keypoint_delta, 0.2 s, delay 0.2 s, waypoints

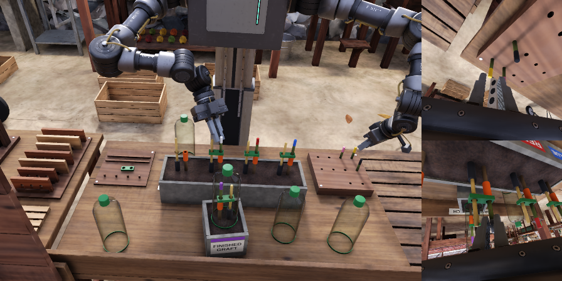R 37 664 830, 35 70 -62, 87 0 50, 9. L 597 781 936, -21 89 40, -89 0 -46, 21. Base. Camera 1689, 1 63 77, 100 -2 0

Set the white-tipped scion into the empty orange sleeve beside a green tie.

R500500500494500497506500504 L494516514500501498500502498 B500500500
